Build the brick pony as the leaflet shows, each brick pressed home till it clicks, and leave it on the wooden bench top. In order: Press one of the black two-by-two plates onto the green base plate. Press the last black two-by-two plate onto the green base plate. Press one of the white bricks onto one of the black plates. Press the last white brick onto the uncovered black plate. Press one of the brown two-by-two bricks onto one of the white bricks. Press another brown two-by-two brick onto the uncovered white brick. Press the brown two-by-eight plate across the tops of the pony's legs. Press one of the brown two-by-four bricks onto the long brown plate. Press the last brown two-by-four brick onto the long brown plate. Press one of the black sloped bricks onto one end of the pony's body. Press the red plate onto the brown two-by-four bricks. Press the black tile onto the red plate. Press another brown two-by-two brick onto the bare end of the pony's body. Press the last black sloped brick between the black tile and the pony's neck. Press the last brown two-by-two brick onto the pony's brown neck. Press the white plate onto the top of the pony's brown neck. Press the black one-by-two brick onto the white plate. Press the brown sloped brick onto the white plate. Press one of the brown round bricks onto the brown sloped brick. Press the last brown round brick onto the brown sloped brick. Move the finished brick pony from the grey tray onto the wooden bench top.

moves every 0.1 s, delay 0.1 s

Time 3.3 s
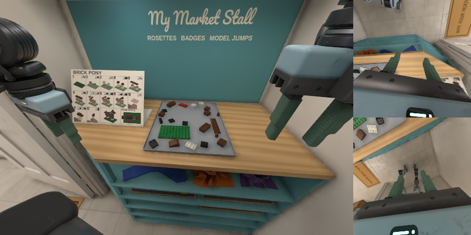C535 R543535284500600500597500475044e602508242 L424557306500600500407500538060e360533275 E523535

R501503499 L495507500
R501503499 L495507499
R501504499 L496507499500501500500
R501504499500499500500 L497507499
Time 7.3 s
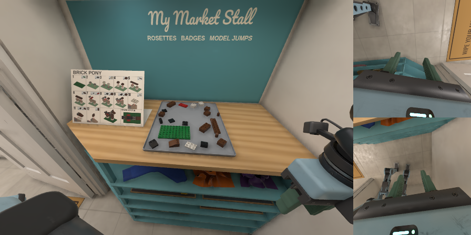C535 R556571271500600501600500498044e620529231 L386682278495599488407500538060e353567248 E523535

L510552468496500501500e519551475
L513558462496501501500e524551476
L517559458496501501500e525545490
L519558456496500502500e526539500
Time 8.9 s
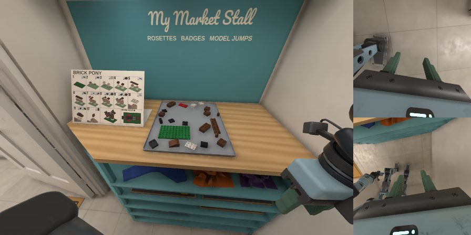C535 R556571271500600500600500498044e620529231 L413757217489595471407501538060e414628236 E523535

hold
hold
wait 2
B501500503
B504501511
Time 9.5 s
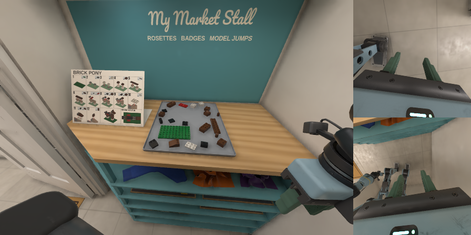C535 R556571271500600501600500498044e621529231 L413758217489595471407500538060e416628236 E523535

B507502522
B511504533
B515505544
B518506553
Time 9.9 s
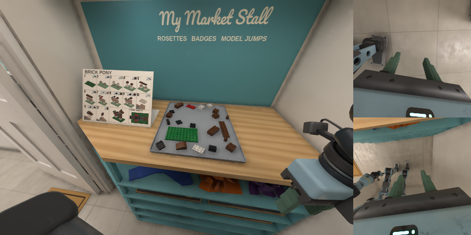C535 R556571272500600501600500498044e621529228 L413758217489595471407500538060e417628236 E523535

B520507561
B522507567
B524508573
B525509577
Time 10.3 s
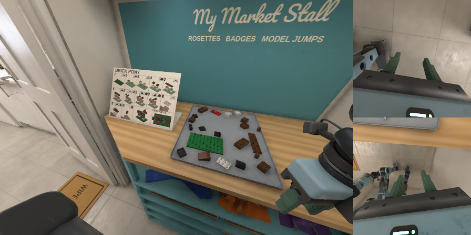C535 R556571272500600501600500498044e621529226 L413758217489595471407500538060e417628236 E523535

B526510579
B526509579
B526509578
B525509576
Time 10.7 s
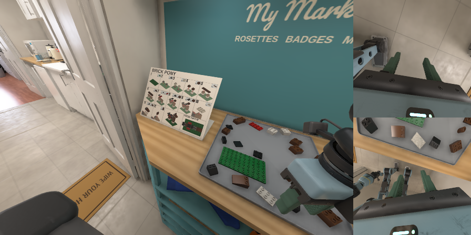C535 R556571271500600500600500498044e621529225 L413757217489595471407500538060e417628236 E523535

B523508572
B521508566
B519507558
B517505550
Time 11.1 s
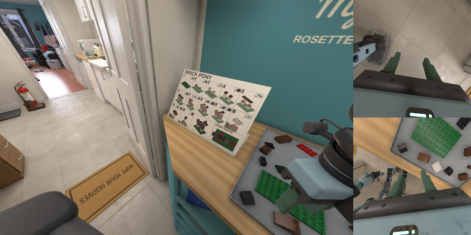C535 R556571271500600500600500498044e621529227 L413757217489595471407500538060e417628236 E523535

B513504541
B510503530
B506502519
B503501508
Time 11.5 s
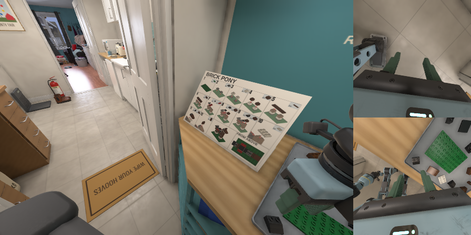C535 R556571271500600500600500498044e621529229 L413758217489595471407500538060e416628236 E523535

hold
hold
hold
hold
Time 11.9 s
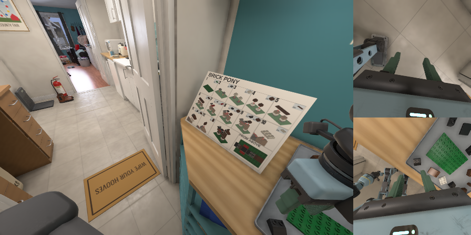C535 R556571271500600501600500498044e621529231 L413758217489595471407500538060e416628236 E523535

E499500
E486499
E461498
E428496
E396494
E371493
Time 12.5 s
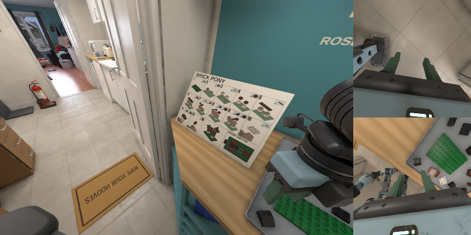C535 R549571279500600500599500512044e619529247 L415758206493595470403500525060e416628225 E515534

E355492
E352492
E360492
E381493
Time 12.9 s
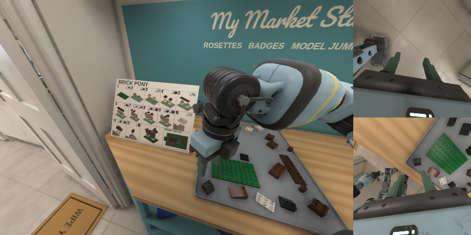C533 R512572299499600500577500564044e588530310 L440758164510595471405500468060e430629180 E482533

E411495
E447497
hold
hold
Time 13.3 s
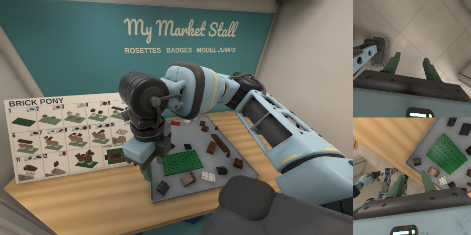C532 R480572298499600500542500591044e544531341 L472759146522595478428500431060e457630156 E457531

hold
hold
hold
hold
R501503511500502500487
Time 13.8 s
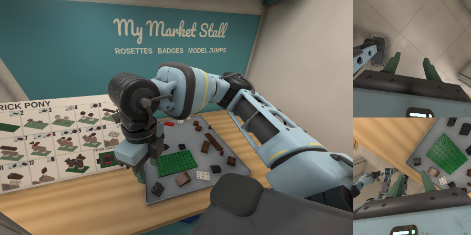C532 R478572298499600500539500592044e540531342 L475759145522595479430500428060e459630155 E455531

R502506523500504500500
R503510539500506500500
R502513551500508500500
R499516559500510499500
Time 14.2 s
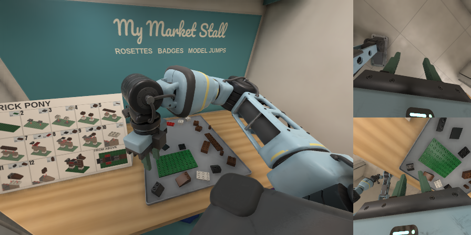C532 R479575310499600500545501589031e546534343 L475759145522595479430500428060e459630155 E455531

R496518563500511499500e514510502
R492518564501511500500e506507501
R489517564501511500500
R484517562501511500500
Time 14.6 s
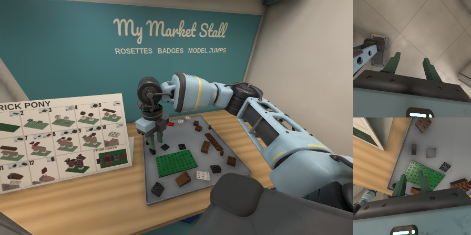C532 R476583337500600499559501581031e552539344 L475759145522595479430500428060e459630155 E455531

R480517560501511500500
R477517557501510500500
R476516551501510500500
R478514541501508500500
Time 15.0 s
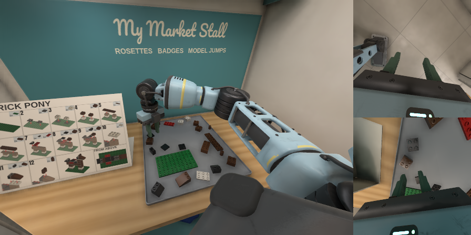C532 R467590362500600499571501570031e544543344 L475759145522595479430500428060e459630155 E455531

R482512531501506500500
R489511518
R494510507
R497506501
